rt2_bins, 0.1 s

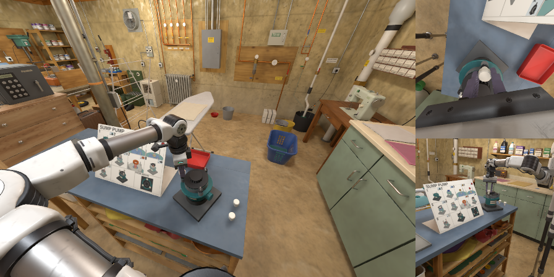R 663 107 173, 0 0 -100, 97 25 0, 27. Base. Camera 258 0 628, 82 -1 -57, -1 -100 0

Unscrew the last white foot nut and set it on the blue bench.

0 128 128 128 128 128 141 212 128 128 128
